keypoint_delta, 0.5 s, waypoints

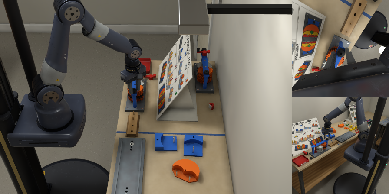R -78 1096 1283, 0 100 1, -78 0 -63, 32. Base. Camera 2022, -2 67 75, 100 2 0

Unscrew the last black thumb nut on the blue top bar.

R500501501505500441495499557 B501500500
